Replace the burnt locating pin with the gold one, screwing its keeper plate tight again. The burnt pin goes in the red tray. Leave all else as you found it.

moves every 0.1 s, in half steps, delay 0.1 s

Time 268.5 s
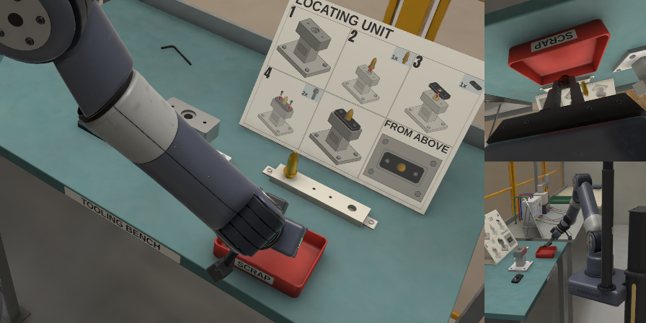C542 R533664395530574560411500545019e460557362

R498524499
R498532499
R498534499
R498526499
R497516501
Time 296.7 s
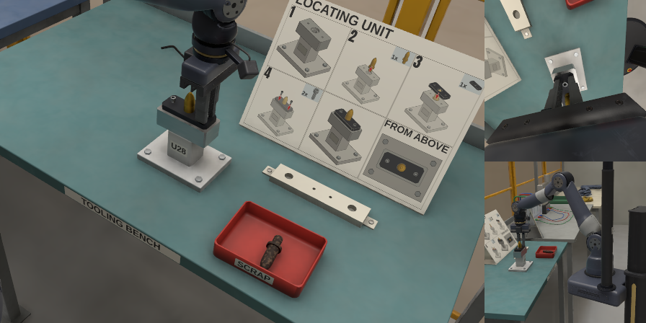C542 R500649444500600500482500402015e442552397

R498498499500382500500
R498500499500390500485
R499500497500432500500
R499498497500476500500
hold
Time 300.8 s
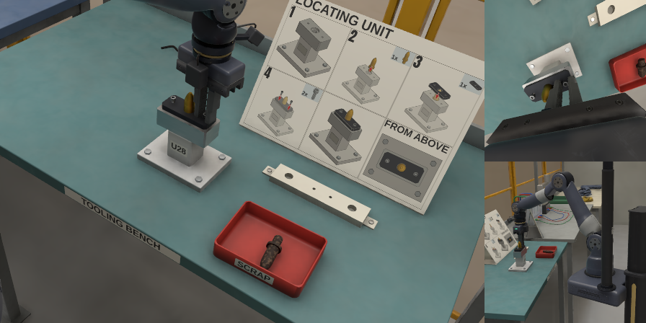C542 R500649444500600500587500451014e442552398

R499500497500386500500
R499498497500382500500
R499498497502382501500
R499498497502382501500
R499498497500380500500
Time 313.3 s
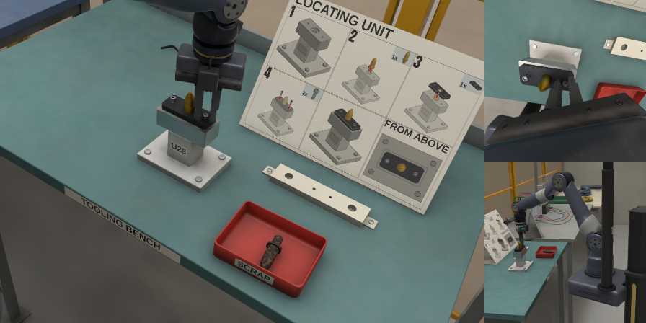C542 R500649444500600500597500525015e442552397

R498500499501382498500
R498498499500380500500
R501498498500382500500
R501498498500380500500
R499498497500382500500
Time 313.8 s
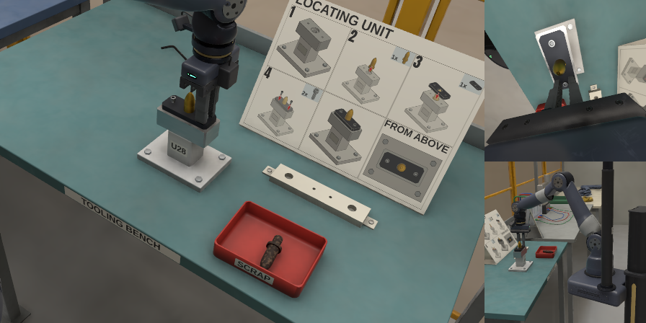C542 R500649444500600500530500595015e442552397

R498498499500382500500
R498498499500382500500
R499498497500382500500
R499500497500382500500
R499500497500380500500
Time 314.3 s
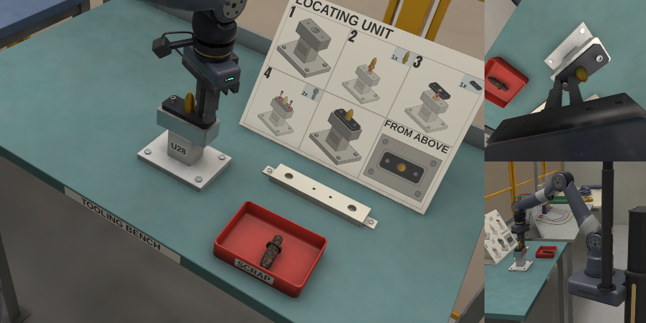C542 R500649444500600500427500569015e442552397

R498498499500380500500
R498498499500380500500
R499498497500380500500
R499498497500382500500
R499498497500382500500
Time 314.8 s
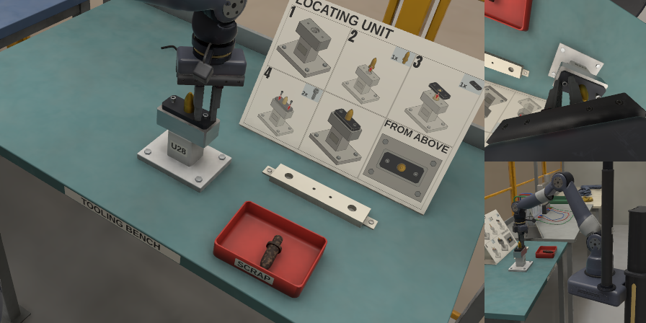C542 R500649444500600500411500454015e442552397

R500498500502382501500
R500498500502380501500
R499500497501380498500
R499498497501382498500
R498498499500380500500
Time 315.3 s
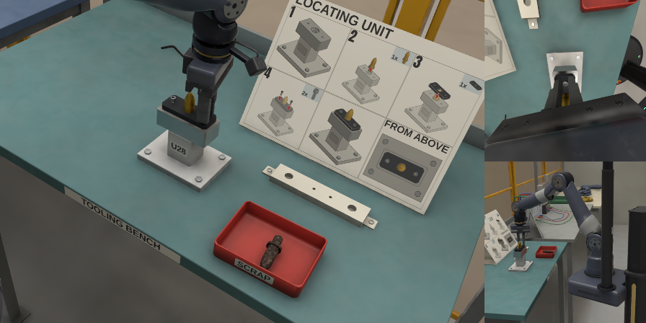C542 R500649444500600500493500400015e442552397

R498498499500390500485
R499498497500432500500
R499498497
hold
hold
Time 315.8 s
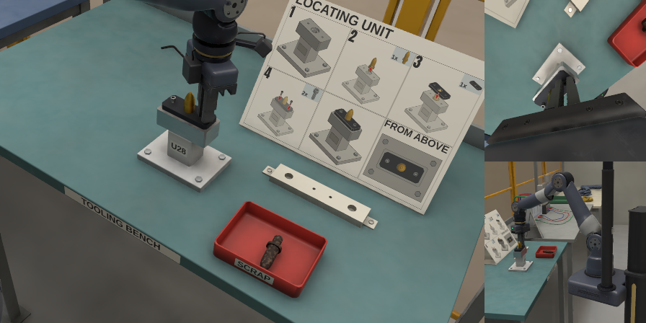C542 R500649444500600499544500410009e442552397

hold
R498498499501550498500
R498498499501600498500
R498498499500616500500
R498498499502616501500
R498498499502620501500
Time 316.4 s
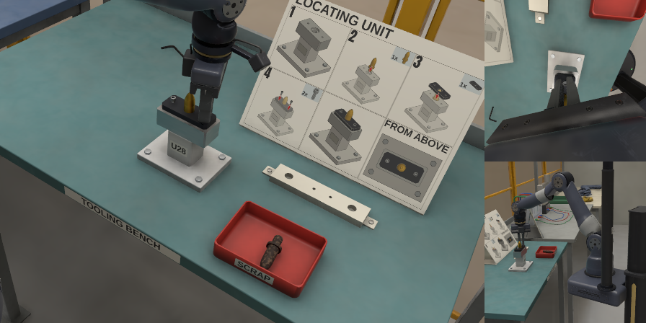C542 R500649444500600500455500411009e442552397

R498498499500618500500
R498498499500620500500
R499498497500620500500
R499498497500618500500
R498498499500618500500
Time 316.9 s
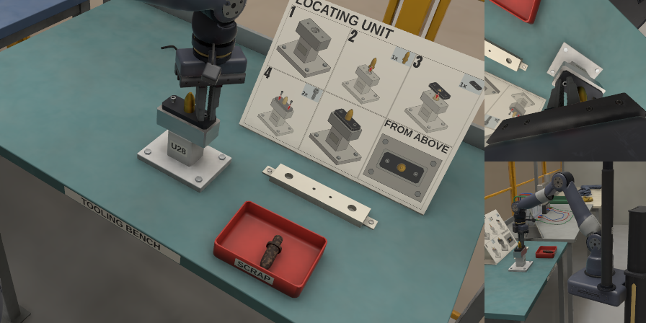C542 R500649444501600500400501502009e442552397

R498498499502620501500
R498498499502620501500
R498498499502618501500
R497498498499618502500
R497500498499618502500
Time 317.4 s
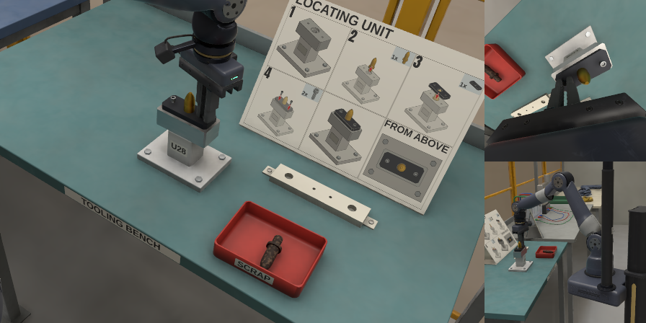C542 R500649444500600500459500591009e442552397

R497500498502618501500
R497500498502618501500
R498500499500620500500
R498500499500620500500
R498500499500618500500
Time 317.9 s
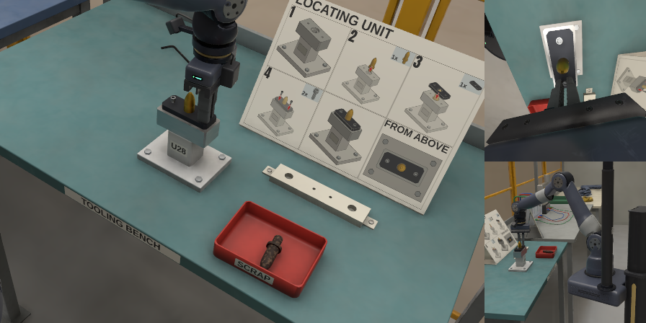C542 R500649444500600500556500583009e442552397

R498500499500618500500
R498500499502618501500
R498500499502618501500
R498500499500620500500
R498500499500618500500
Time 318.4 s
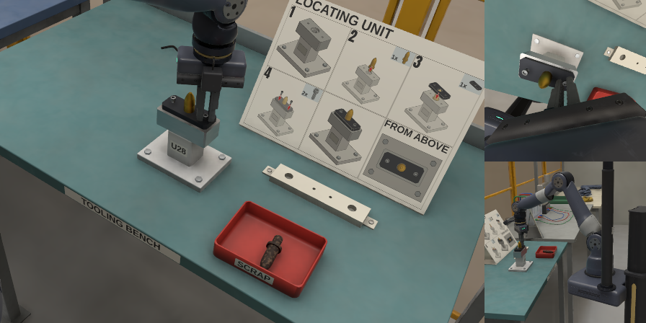C542 R500649444500600500599500486009e442552397

R498500499500612500510
R498500499500570500506
hold
hold
R498500499500492500500
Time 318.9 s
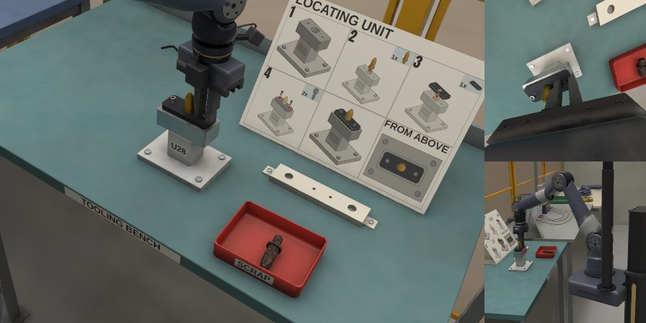C542 R500649444500600500578500438015e442552397

R498500499500450500500
R499500497500406500500
R499500497500384500500
R501500498500380500500
R499498497500382500500
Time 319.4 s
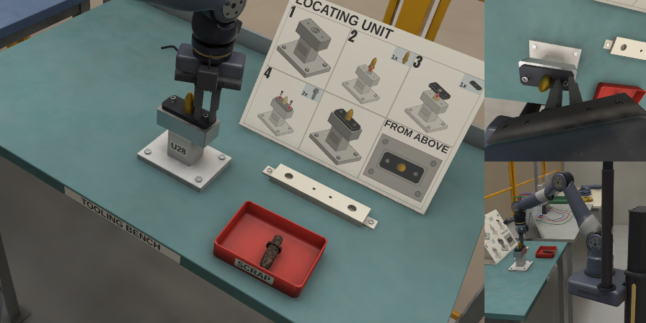C542 R500649444500600500599500514015e442552397

R499500497502380501500
R498500499502382501500
R500498500500382500500
R498498499500380500500
R499498497500380500500
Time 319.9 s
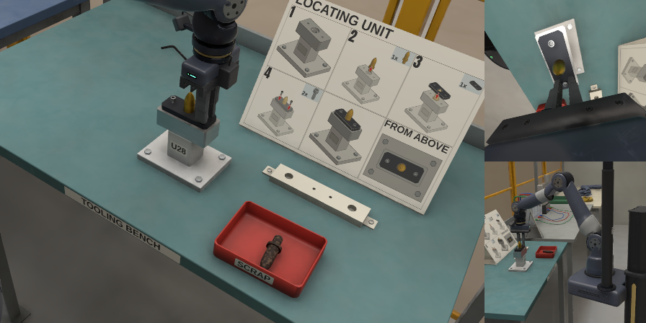C542 R500649444500600500519500598015e442552397

R499498497501382498500
R499498497501382498500
R498498499500382500500
R500498500500382500500
R499500497500380500500
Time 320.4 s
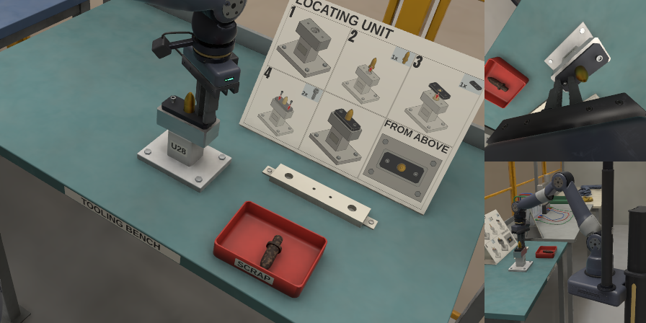C542 R500649444500600500420500560015e442552397

R499500497500382500500
R499498497500382500500
R498498499500380500500
R498498499500380500500
R499498497501382498500
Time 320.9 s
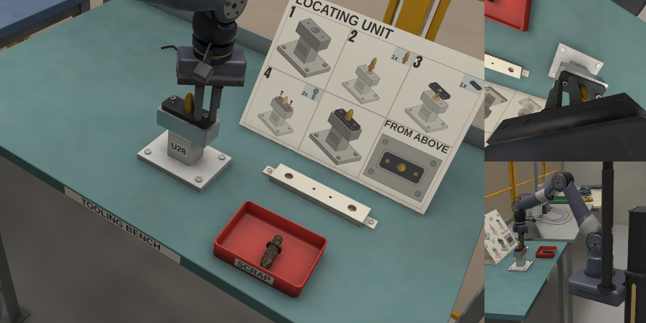C542 R500649444500600500412500453015e442552397

R499498497501382498500
R499498497500382500500
R500498500500380500500
R498500499500380500500
R499498497500382500500
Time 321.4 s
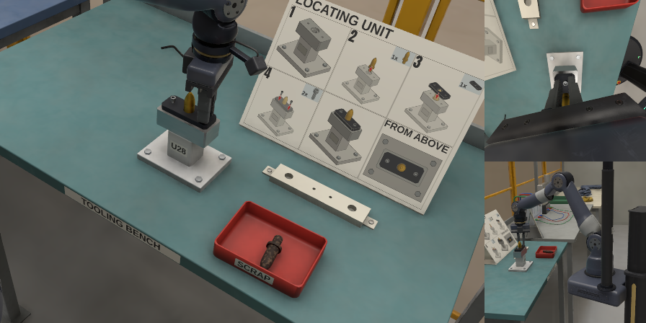C542 R500649444500600500493500400015e442552397

R499498497500390500485
R499498497500430500500
hold
hold
hold
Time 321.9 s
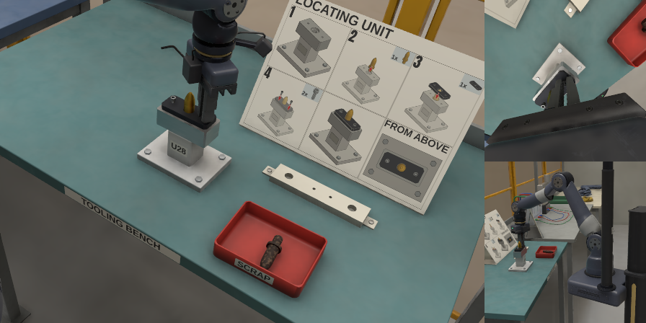C542 R500649444500600499544500410008e442552397

hold
R498500499503550499500
R498500499500598500500
R498498499500616500500
R498498499500618500500
R498498499500618500500
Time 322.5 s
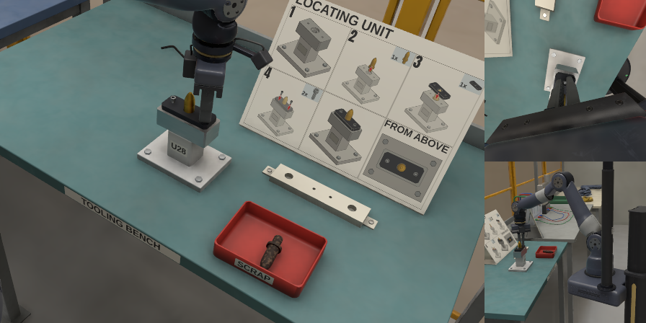C542 R500649444500600500465500406008e442552397

R498498499500618500500
R498498499500618500500
R498498499500620500500
R498498499500620500500
R498498499500616500500
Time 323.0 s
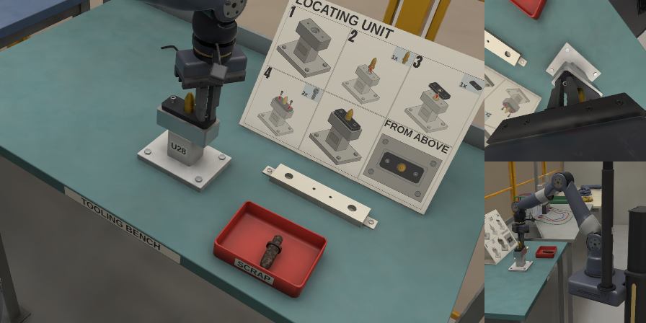C542 R500649444500600500400500491008e442552397

R498498499500618500500
R498498499500618500500
R498498499500620500500
R498498499500620500500
R498498499500618500500
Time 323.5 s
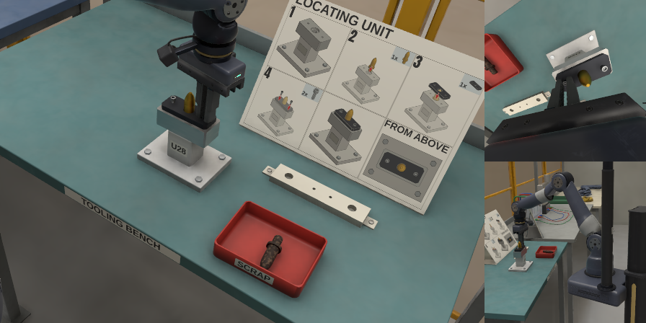C542 R500649444500600500439500579008e442552398

R498498499500618500500
R498498499500620500500
R498498499501614498500
R498498499500468500500
hold
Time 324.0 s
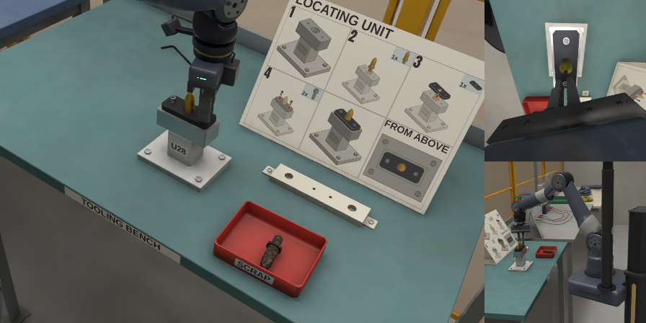C542 R500649444500600500532500595009e442552398

hold
hold
hold
R501498498501548498500
R501498498501594498500
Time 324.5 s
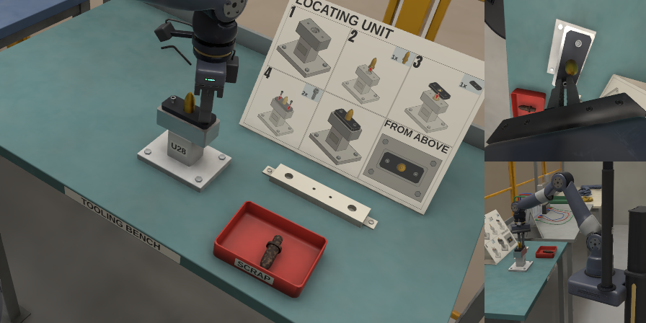C542 R500649444500600499504501600008e442552398

R499498497500608500500
R498498499500612500500
R498498499500612500500
R498498499500602500510
R499498497500564500500
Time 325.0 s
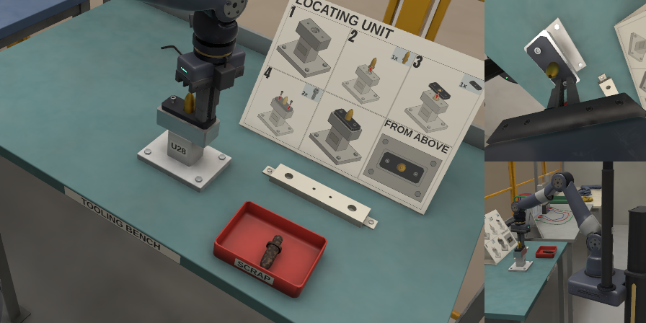C542 R500649444499600499591501541015e442552398

hold
hold
R499498497501492498500
R498494499501454498500
R498488499501412498500
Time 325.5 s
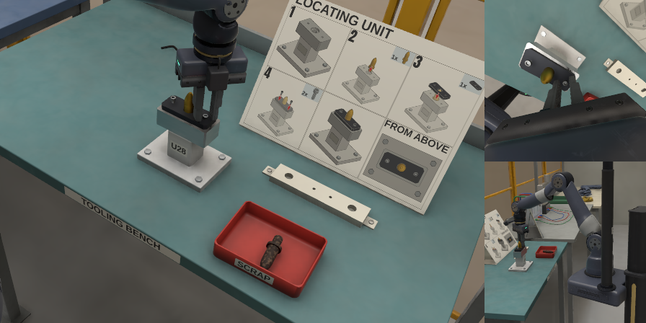C542 R500649444500600500593500538018e442552397

R500478500501394498500
R499470497500392500500
R498466499500390500500
R496466500500390500500
R488470504500390500500
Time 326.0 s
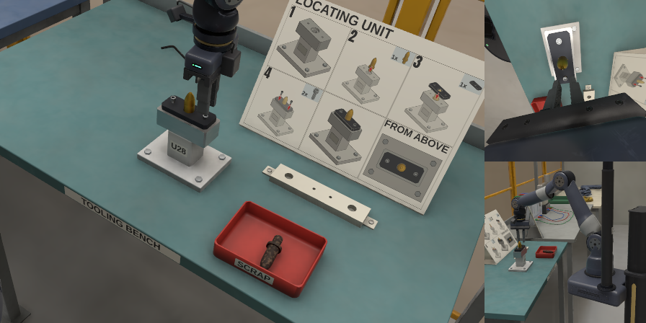C542 R500641444501600500508500600018e440550396

R482474510500390500500
R477482514500390500500
R472490515500390500500
R468496518500390500500
R467498519500390500500
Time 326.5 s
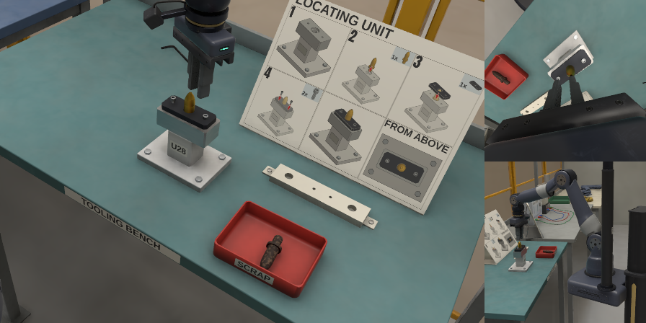C542 R493637448500600501418500557018e436548396

R468500518500392500500
R469502516500390500500
R473506514501390498500
R479512511501390498500
R487518506500390500500
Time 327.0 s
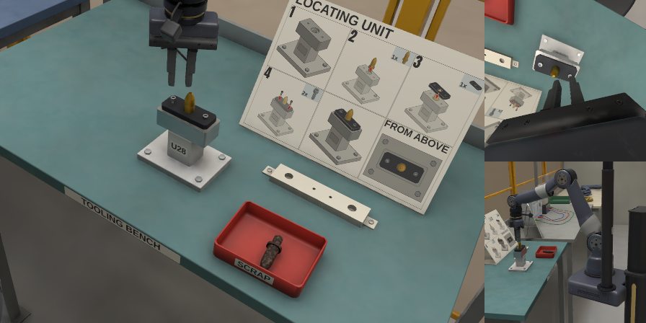C542 R486638453500600501405501467018e432547397

R493522503500392500500
R497526501500392500500
R498526499500392500500
R499524497501390498500
R499520497501390498500
